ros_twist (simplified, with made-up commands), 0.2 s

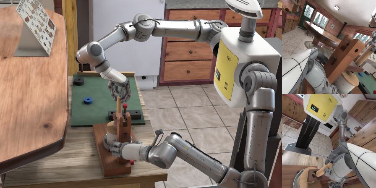R 610 72 282, -3 4 -100, -90 44 4, 11, tips 16 37 133, 25 62 133, 6 67 134, -11 47 60. L 597 191 137, 5 -90 -42, -100 -5 -1, 72, tips 11 -7 134, 25 -95 135, 6 -95 135, -12 -96 131. Base. Camera 812 1472 1163, -18 -84 -52, -98 18 5

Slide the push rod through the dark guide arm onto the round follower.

right_twist: {linear: {x: 0.002, y: 0.001, z: 0.042}, angular: {x: 0.00, y: 0.00, z: 0.00}}
right_gripper: {position: 0.000}
right_thumb: {thumb_x: 0.000, thumb_y: 0.000, thumb_z: 0.000}
right_index: {index_x: 0.000, index_y: 0.000, index_z: 0.000}
right_middle: {middle_x: 0.000, middle_y: 0.000, middle_z: 0.000}
right_ring: {ring_x: 0.000, ring_y: 0.000, ring_z: 0.000}
left_twist: {linear: {x: 0.000, y: 0.000, z: 0.000}, angular: {x: 0.00, y: 0.00, z: 0.00}}
left_gripper: {position: 0.072}
left_thumb: {thumb_x: 0.000, thumb_y: 0.000, thumb_z: 0.000}
left_index: {index_x: 0.000, index_y: 0.000, index_z: 0.000}
left_middle: {middle_x: 0.000, middle_y: 0.000, middle_z: 0.000}
left_ring: {ring_x: 0.000, ring_y: 0.000, ring_z: 0.000}
cmd_vel: {linear: {x: 0.000, y: 0.000}, angular: {z: 0.00}}
